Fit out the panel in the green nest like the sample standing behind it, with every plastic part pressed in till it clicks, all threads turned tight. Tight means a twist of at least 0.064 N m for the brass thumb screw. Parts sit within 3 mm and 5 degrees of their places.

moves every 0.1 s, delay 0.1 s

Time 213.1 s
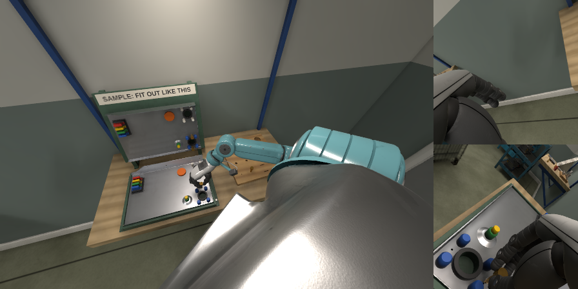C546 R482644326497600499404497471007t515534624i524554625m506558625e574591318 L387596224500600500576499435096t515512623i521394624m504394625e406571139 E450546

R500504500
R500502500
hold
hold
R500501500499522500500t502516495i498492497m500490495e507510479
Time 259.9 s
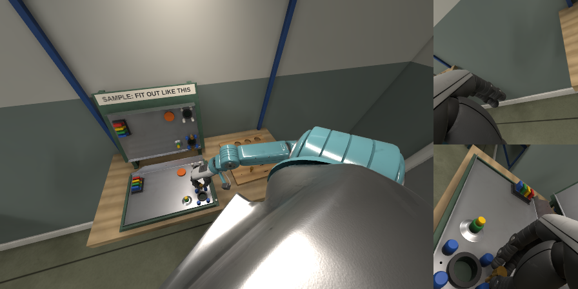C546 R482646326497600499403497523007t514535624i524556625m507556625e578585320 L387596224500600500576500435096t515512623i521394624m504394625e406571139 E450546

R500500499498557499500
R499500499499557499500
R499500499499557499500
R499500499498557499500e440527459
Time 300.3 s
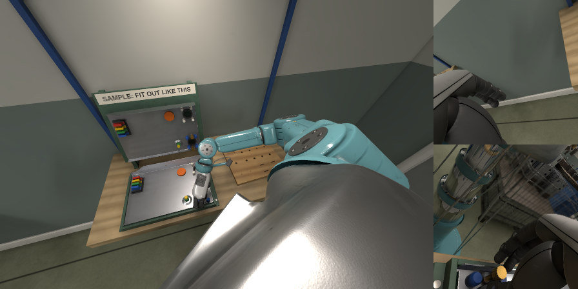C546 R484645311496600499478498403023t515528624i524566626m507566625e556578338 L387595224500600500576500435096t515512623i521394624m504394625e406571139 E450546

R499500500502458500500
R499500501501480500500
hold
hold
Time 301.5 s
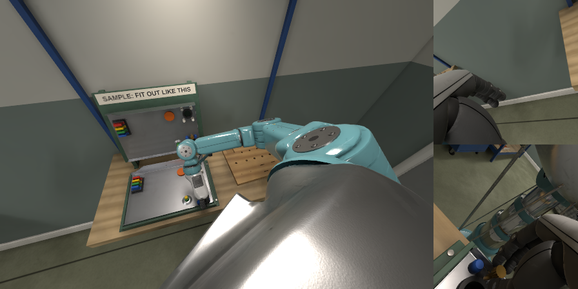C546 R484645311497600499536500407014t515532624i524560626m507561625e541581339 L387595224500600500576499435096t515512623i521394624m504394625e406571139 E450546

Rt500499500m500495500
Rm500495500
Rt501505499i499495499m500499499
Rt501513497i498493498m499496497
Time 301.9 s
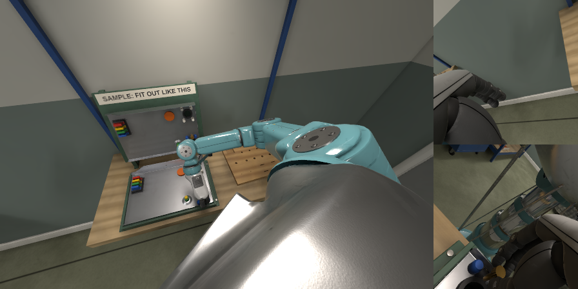C546 R484645311497600499536500407011t515532624i524560626m507557626e541581339 L387595224500600500576500435096t515512623i521394624m504394625e406571139 E450546

Rt502518494i498490497m499493496
Rt501512496i498493497m499495497
R500500500500505500500i499492497
R500500499500525500500
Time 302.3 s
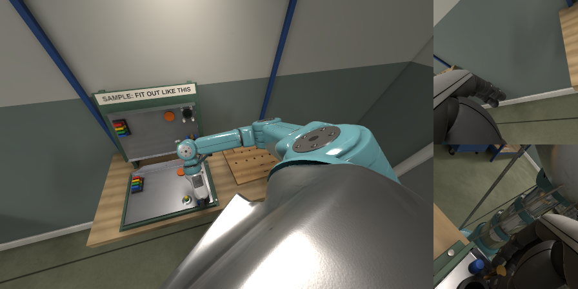C546 R484645311497600499533500406007t514535624i524559626m506557624e542581339 L387595224500600500576499435096t515512623i521394624m504394625e406571139 E450546

R501500499499546500500t502512496i498492497
R501500499498555500500m500497499
R501500499498555500500t503514495i498492497m500496499
R501500499498554500500t504516495i498491497
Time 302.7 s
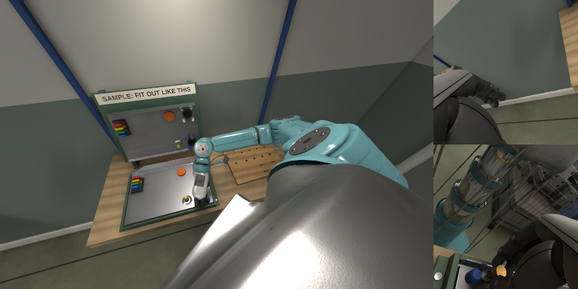C546 R484645311497600500461499408006t513536624i524558625m506556624e560577337 L387595224500600500576499435096t515512623i521394624m504394625e406571139 E450546

R501501499498552500500t504517494i498490497m500495498
R500501498498548500500e529490490
R500500497498544500500t504516494e527505481
R500500497498544500500e526517473
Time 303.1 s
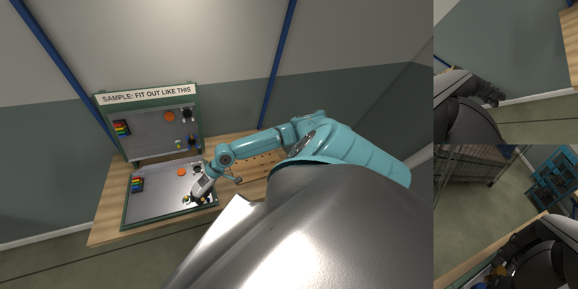C546 R485645311497600500413498450006t513536624i524558626m506556624e570572335 L387596224500600500576500435096t515512623i521394624m504394625e406571139 E450546

R499501496498545500500
R498500497498547501500e519538452
R498500497499551501500
R499500498499555500500t507518494i498493497
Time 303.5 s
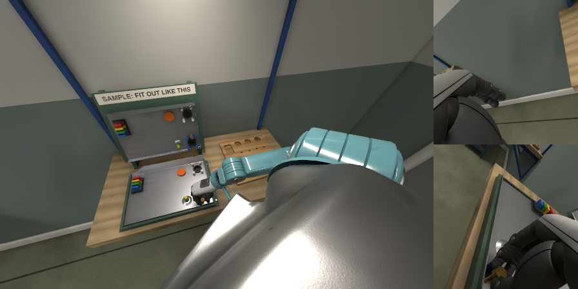C546 R484645310496600499403497525006t511535624i524556625m506555624e581588313 L387595224500600500576500435096t515512623i521394624m504394625e406571139 E450546

R499500499498557499500
R498500499498558499500
R498500499499558499500e452539421
R498501498499557499500e446528447
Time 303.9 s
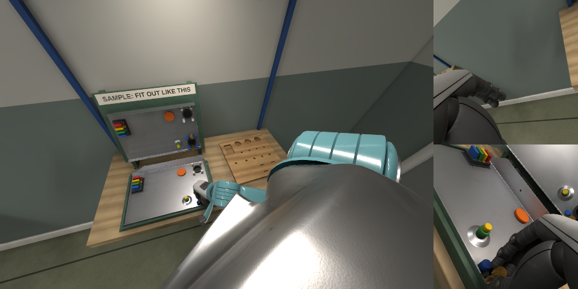C546 R484645310496600499445499584006t512535624i524557625m506555624e575605286 L387596224500600500576500435096t515512623i521394624m504394625e406571139 E450546

R497500499498557499500t508518494i498491497m500496499e443521472
R497500499498554499500e441515477
R497500499499536499500
hold
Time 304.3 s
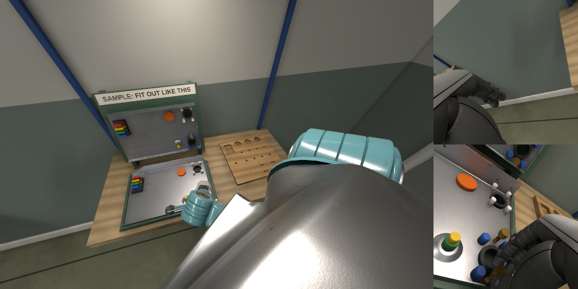C546 R484645310496600499524501597006t513536624i524557626m505556625e549615268 L387596224500600500576500435096t515512623i521394624m504394625e406571139 E450546

hold
Rt506513495i498491496m500496498
Rt502505499i499497499m500499500
R497500499500499500500t500499500i500501500m500501500
R497500499500498500500t500499500i500501500m500501500
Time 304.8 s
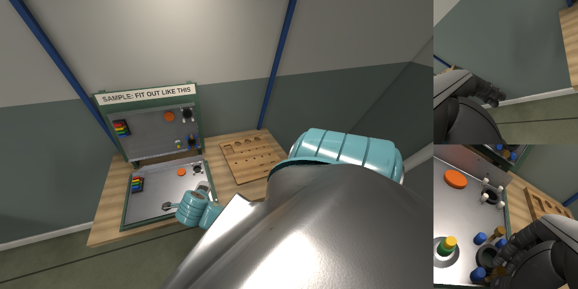C546 R484645310497600500526501597008t512535624i524558626m505557625e548615267 L387596224500600500576500435096t515512623i521394624m504394625e406571139 E450546

R498500499499497500500t500499500i500502500m500502500
R498500499499494500500t501498500i500502500m500503500
R498501499500475500500t501495500i500506500m500506500
R499501499502455500500t502494500i500507500m501508500e549489537
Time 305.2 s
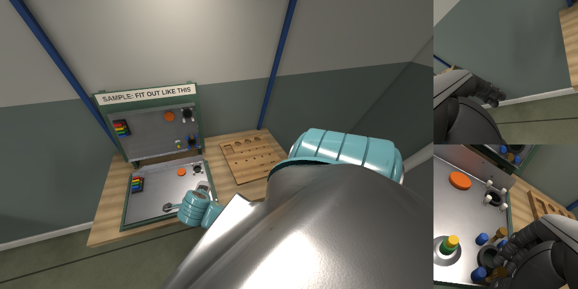C546 R484645310496600499509501600014t513532624i524561626m505561625e553614270 L387596224501600500576499435096t515512623i521394624m504394625e406571139 E450546

R501500499502446500500i499505499m501507500
R502500500501444500500i499502500m501504501
R501500500501444500500m500500501e546460570
R500500500501444501500
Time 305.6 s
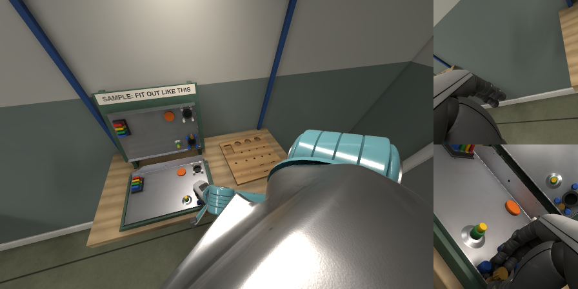C546 R484645310497600500434498575024t514528624i524566626m506567625e575602295 L387596224500600500576500435096t515512623i521394624m504394625e406571139 E450546

R500500500501444501500
R501500500501445500500
R501500501501449500500
R501500502501454500500
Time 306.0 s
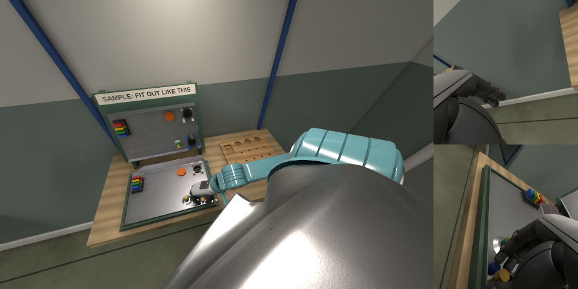C546 R484645309497600500401497513024t514528624i523566626m506566626e580585318 L387596224500600500576499435096t515512623i521394624m504394625e406571139 E450546

R501500503501458501500
R500500504501459501500
R500500503501460500500
R499500502501457500500
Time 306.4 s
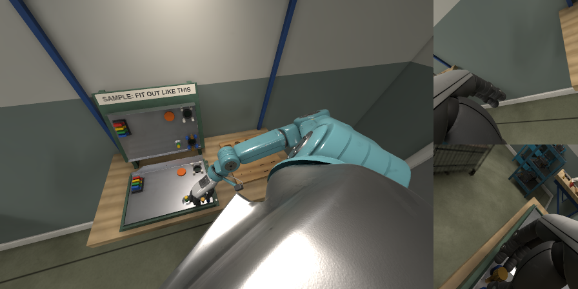C546 R485645310497600500416497446024t514528624i523566626m506566626e571571336 L387596224500600500576500435096t515512623i521394624m504394625e406571139 E450546

R499500500501451500500
R499499500501447501500
R499499500501445501500
R499500500501444500500
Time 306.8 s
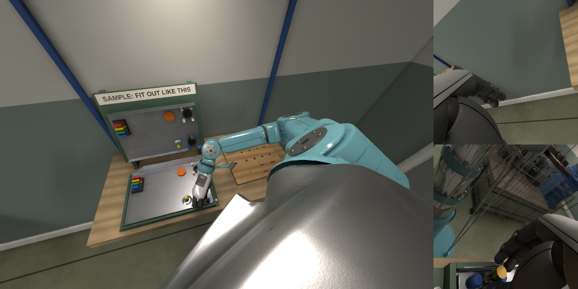C546 R484645311496600499466498406024t514528624i523566626m506566626e561575338 L387596224500600500576499435096t515512623i521394624m504394625e406571139 E450546

R498500500502443500500e449511504
R499500500502456500500
R499500500502478499500
hold
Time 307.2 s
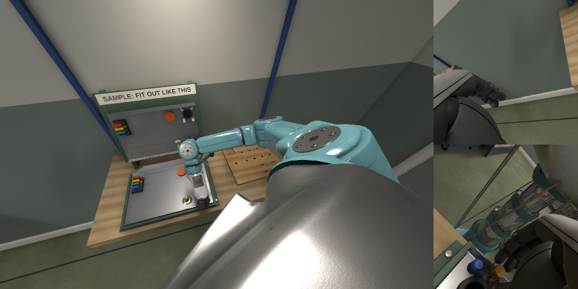C546 R484645311496600499535500406024t514528624i523566626m506566626e541580340 L387596224500600500576499435096t515512623i521394624m504394625e406571139 E450546

hold
hold
R500500500
hold
R501500501
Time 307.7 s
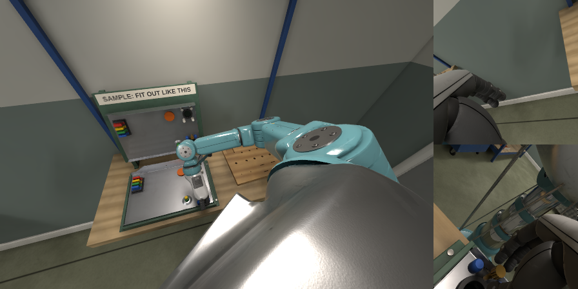C546 R484645311497600499536500407024t514528624i523566626m506566626e541580339 L387596224500600500576499435096t515512623i521394624m504394625e406571139 E450546

hold
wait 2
Rt501504501i500494500m500494500
hold
Rt501505500i500494499m500494499
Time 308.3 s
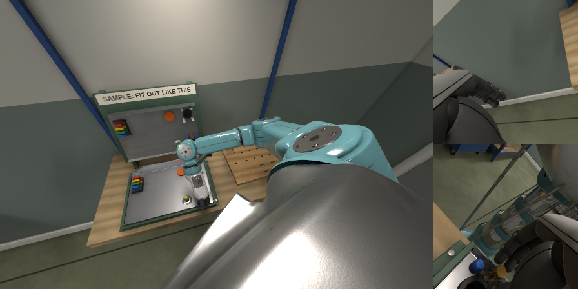C546 R484645311497600499536501407019t515529625i524563626m506563626e541580339 L387596224500600500576499435096t515512623i521394624m504394625e406571139 E450546

Rt500506500i500494500m500494500
Rt500506500i500498500m500495500
R500500500t500505500i500500499m501500500
Rt500504498i500496498m500498498
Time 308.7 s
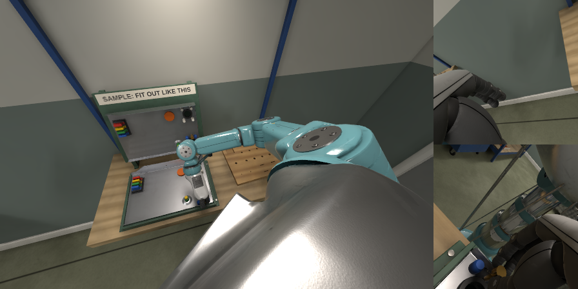C546 R484645311497600499536500407010t515534625i524559626m506558626e541580340 L387596224500600500576500435096t515512623i521394624m504394625e406571139 E450546

Rt501511496i499492498m500494497
Rt502516493i498489497m499490495
Rt502517494
R501500500499513500500t502518493i498490496
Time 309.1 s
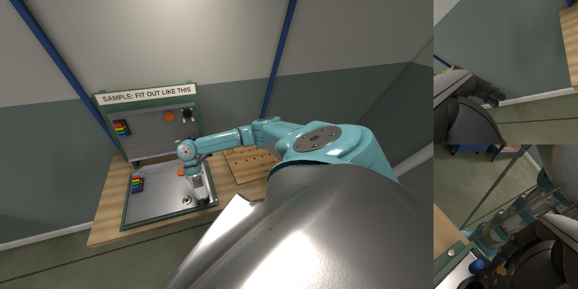C546 R484645311497600499536501407007t515536624i524558626m506557625e541580339 L387596224500600500576499435096t515512623i521394624m504394625e406571139 E450546

R501500500499535500500t502517494m500492497
R501500500499550500500
R501500500498555500500m500493497
R501500500498555500500
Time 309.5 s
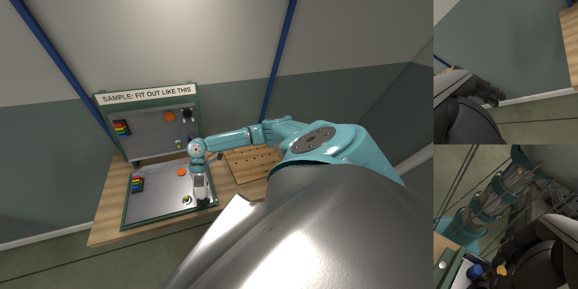C546 R484645311497600500483499402006t515536624i524557625m506556625e556577338 L387596224500600500576499435096t515512623i521394624m504394625e406571139 E450546

R501500499498554500500
R501500499498551500500
R501500498498546500500e528494488
R500500497498543500500e527510479
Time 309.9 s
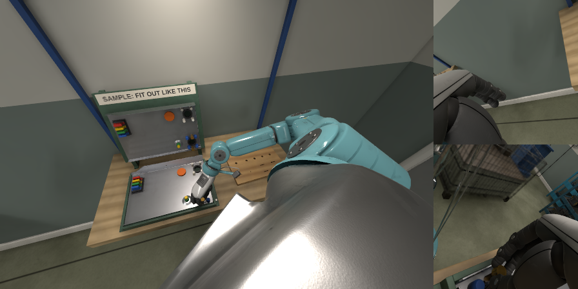C546 R485645311497600500424498435006t515536624i524557625m506556625e568572337 L387596224500600500576499435096t515512623i521394624m504394625e406571139 E450546

R500500497498543500500e526522469
R500500497498545501500
R499500497499548501500
R498500498499552500500
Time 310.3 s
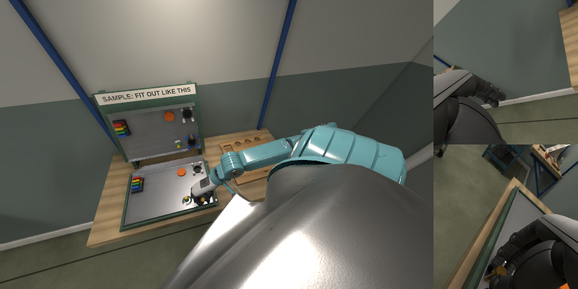C546 R485645310497600499400497493006t514536624i524557625m506556625e579579325 L387596224500600500576500435096t515512623i521394624m504394625e406571139 E450546

R499500499498556500500t505518493i498492497
R499500499498558500500
R498500499499558499500
R498500499498558499500e450538423
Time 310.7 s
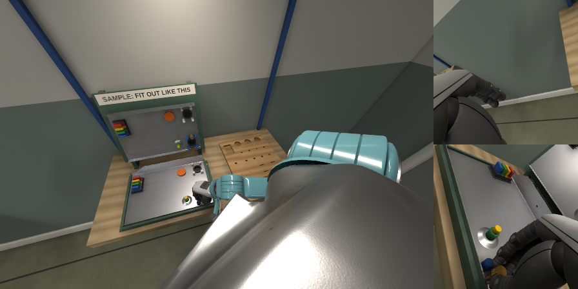C546 R484645310496600499426498567006t514535624i524557625m506556625e578601294 L387596224500600500576500435096t515512623i521394624m504394625e406571139 E450546

R498500499498557499500e445527452
R497500499499557499500e441520468
R497499499499550500500
R497499499499529500500
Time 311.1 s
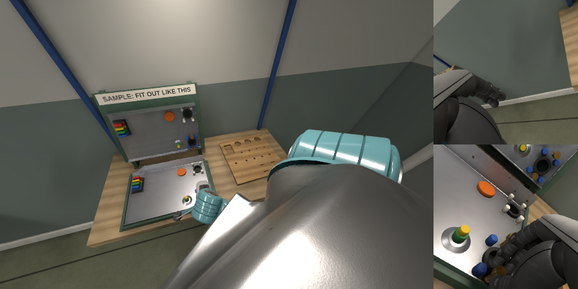C546 R485645310497600499501501600006t515535624i524557625m506556624e556613270 L387596224500600500576500435096t515512623i521394624m504394625e406571139 E450546

hold
hold
R498499500500500500500
Rt503512496i498494498m500496498
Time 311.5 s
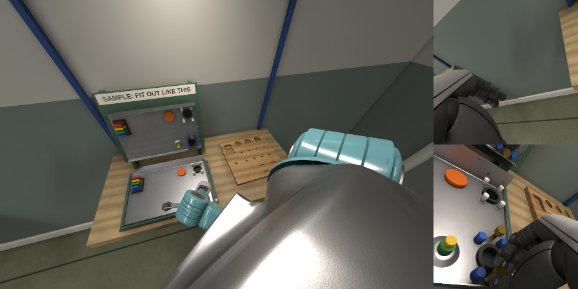C546 R484645310497600499526502597006t515536624i524557625m506556625e547615265 L387596224500600500576500435096t515512623i521394624m504394625e406571139 E450546

Rt501503500i500499500m500499500
Rt500499500i500501500m500501500
R498500500500499501500t500499500i500501500m500501500
R498500500500498500500t500499500i500502500m500502500
R498500500500497500500t500498500i500503500m500503500
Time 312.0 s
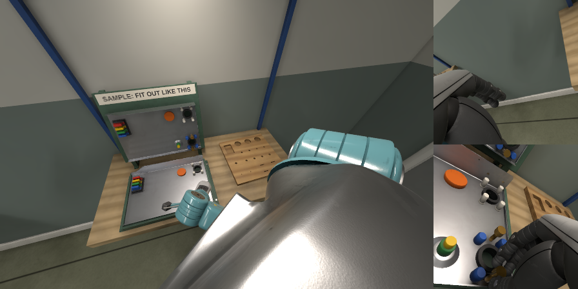C546 R484645310497600499526502597010t514533624i524559625m506557625e548615265 L387596224500600500576500435096t515512623i521394624m504394625e406571139 E450546

R498500499500491500500t501494500i500506500m500508500
R499500499501471500500m500508500e533495522
R501500500502452501500t501497500m500507500
R502500500502445501500m500502500
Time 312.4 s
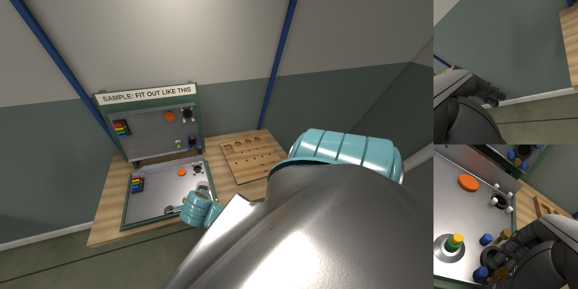C546 R484645310497600499506501600021t515529624i524564625m506564625e554614270 L387596224501600500576499435096t515512623i521394624m504394625e406571139 E450546

R501500500501444500500i499501500e554469565
R500500500501443500500
R500500500501443501500
R500500500501443501500
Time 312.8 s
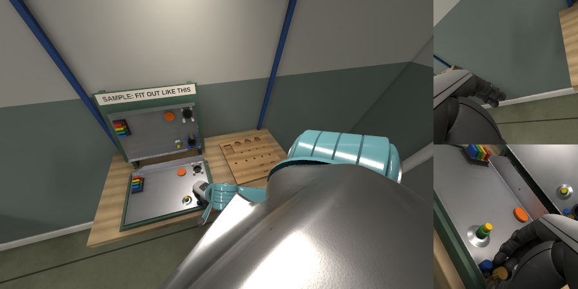C546 R484645310497600500423498564023t515528624i524566625m506567625e579596303 L387596224500600500576499435096t515512623i521394624m504394625e406571139 E450546

R501500500501444501500
R501499501501450501500
R501499502501455500500
R501499503501457500500
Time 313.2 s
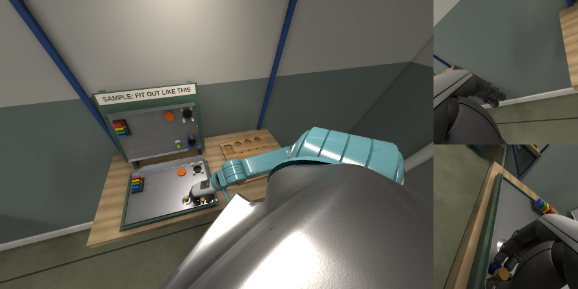C546 R485645309497600500400497491023t515528624i523566625m506567625e577576329 L387596224500600500576499435096t515512623i521394624m504394625e406571139 E450546

R500499504501459500500
R500500503501460500500
R499500501500455500500
R499499500500450501500
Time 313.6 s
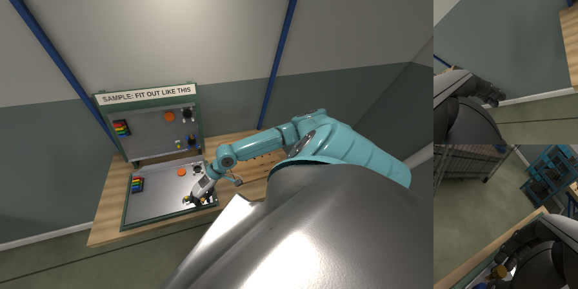C546 R485646311498600500419498442023t515528624i523566625m506567625e570571336 L387596224500600500576499435096t515512623i521394624m504394625e406571139 E450546

R498499500501446501500
R499500500502444501500
R499499500502443500500
R499500500502443500500
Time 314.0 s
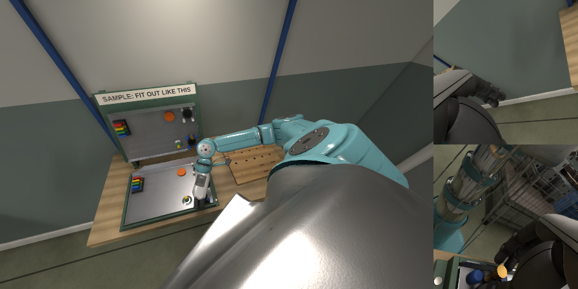C546 R485645311496600499483499402023t515528624i523566625m506567625e555578338 L387596224500600500576499435096t515512623i521394624m504394625e406571139 E450546

R498500500502443500500e450503504
R499500500503444500500
R499500501503460499500
R500500500501483499500
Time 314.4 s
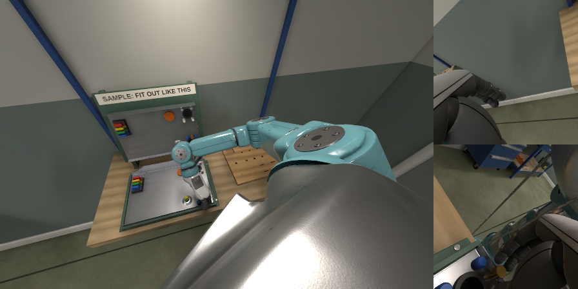C546 R484645310496600499568502427023t515528624i523566625m506567625e532581339 L387596224500600500576499435096t515512623i521394624m504394625e406571139 E450546

R500500500
hold
Rt500501500i500499500
Rt500505500i500495500m500496501
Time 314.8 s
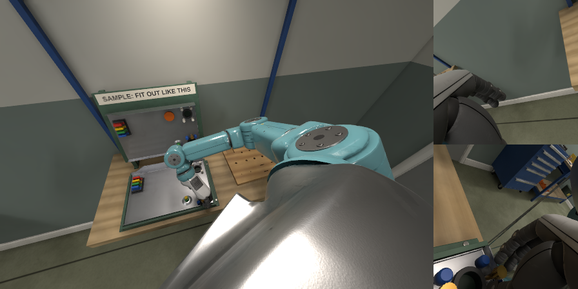C546 R484645311497600499573501432023t515528624i523566625m506567625e531581339 L387596224500600500576500435096t515512623i521394624m504394625e406571139 E450546

hold
Rt500504500i500495500m500495500
Rt500504500i500495500m500494500
Rt500504500i500499500m500494500
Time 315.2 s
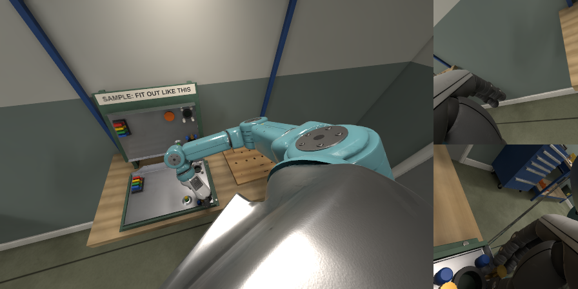C546 R484645311497600499573501432014t515533624i524561626m506562625e531581339 L387596224500600500576499435096t515512623i521394624m504394625e406571139 E450546

Rt500504500m500495500
Rt500501499i500497499m500499499
Rt500508497i499493498m500496497
Rt501512495i499491497m500494496
Rt501512496
R500500500500516500500
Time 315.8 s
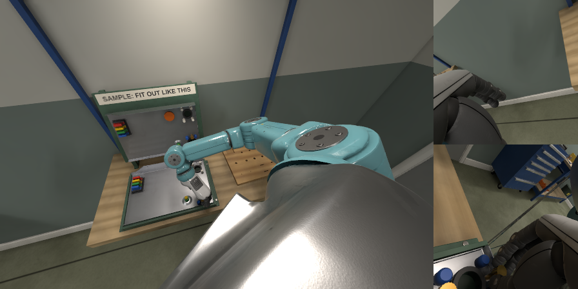C546 R484645311497600499573501432008t515536624i524559625m506558625e531581339 L387596224500600500576499435096t515512623i521394624m504394625e406571139 E450546

R501500500499539500500m500494498
R501500501498553500500t502512496i498492498
R501500500498556500500t502513496e546491501
R501500500498556500500t502515495i498491497m499493497
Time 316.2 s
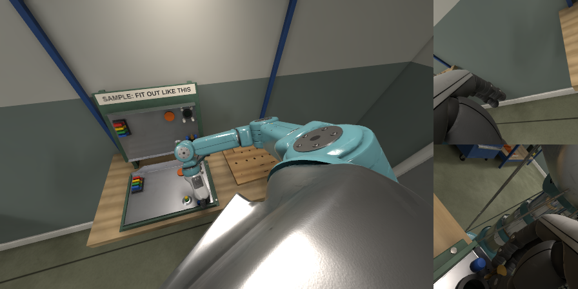C546 R484645311497600499523500403007t515536624i525558625m507558625e546579339 L387596224500600500576499435096t515512623i521394624m504394625e406571139 E450546

R501500500498556500500t503516494
R501500500498556500500
R501501500498555500500
R501501499498550500500
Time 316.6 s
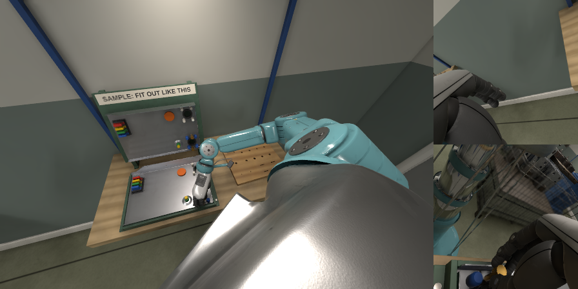C546 R485645311497600500452498412006t515536624i525558625m506557625e561574338 L387596224500600500576499435096t515512623i521394624m504394625e406571139 E450546

R500500498498545500500e526495489
R499500497498542500500e525510480
R499500497498542500500
R499500497499543500500e521528466
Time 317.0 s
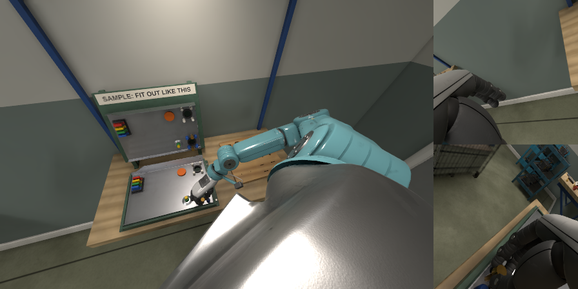C546 R485645310497600499405497470006t515536624i525558625m506557625e576574330 L387596224500600500576499435096t515512623i521394624m504394625e406571139 E450546

R498500497499546500500
R498500498498551500500
R498500499498555500500
R498500499499557500500
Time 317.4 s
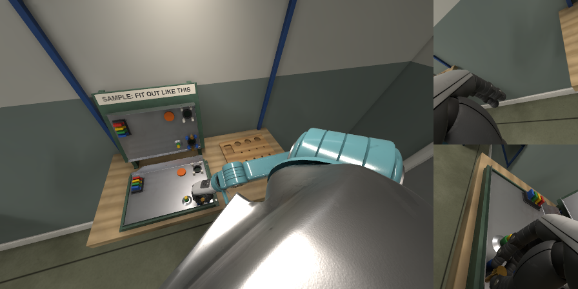C546 R484645310497600499408498539006t514536624i524557625m506557625e580593307 L387596224500600500576500435096t515512623i521394624m504394625e406571139 E450546

R498500499499558499500
R498500499498558499500t505517494
R498500499498557499500e444531437
R497500500498557499500e440522460
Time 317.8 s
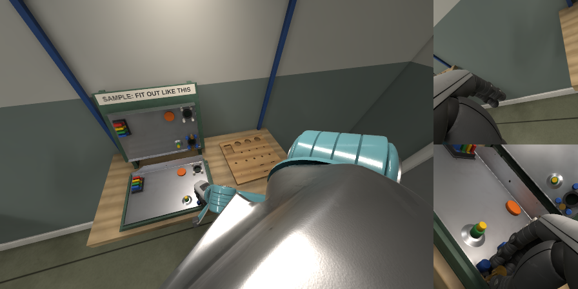C546 R485645310496600499469500595006t515536624i525557625m506556624e563611275 L387596224500600500576500435096t515512623i521394624m504394625e406571139 E450546

R497500499498548499500
R497500499499526499500i497491497m500495498
R498500499500508499500
hold
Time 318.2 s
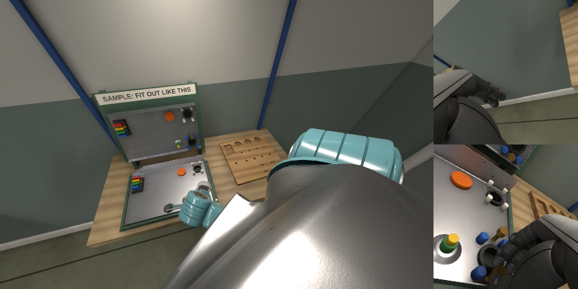C546 R484645310496600500522501597006t515536624i524558625m506556625e549614267 L387596224500600500576500435096t515512623i521394624m504394625e406571139 E450546

R498500499499500500500
Rt502510497i499494498m500497499
Rt500502500i500499500m500499500
R498500499500499500500t500499500i500501500m500501500
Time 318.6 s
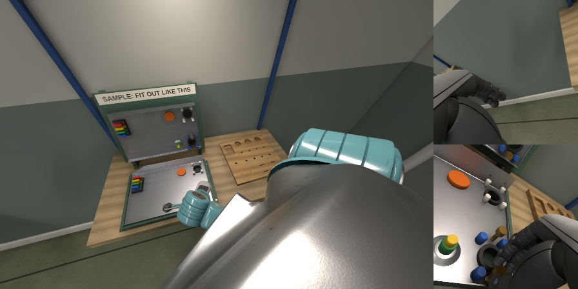C546 R484645310496600500523501597008t515535624i524558626m506557625e549615267 L387596224500600500576500435096t515512623i521394624m504394625e406571139 E450546

R498500499500498500500t500499500i500501500m500502500
R499500499499498500500t500498500i500502500m500502500
R499500499499498500500t500498500i500503500m500503500
R499501499500489500500t500494500i500507500m500507500e512499511
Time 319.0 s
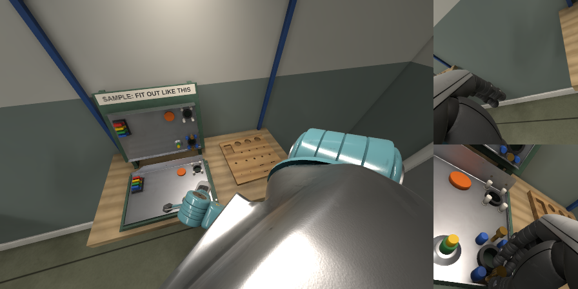C546 R484645310496600499521501598013t515533624i524561626m506560625e550614267 L387596224500600500576499435096t515512623i521394624m504394625e406571139 E450546

R499501500501469500500t500496500i500505500m501508500
R500500500501452500500t500497500e552485543
R502500500501445500500m501502500
R501500499501444500500t500499500m500499500e551465565
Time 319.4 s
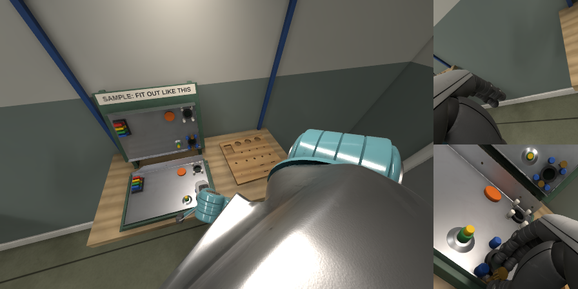C546 R484645310497600499471500596023t515529624i524566626m506567625e562612278 L387596224500600500576500435096t515512623i521394624m504394625e406571139 E450546

R500500499501444501500
R501500500501444501500
R501500500501444501500
R501500500501447501500
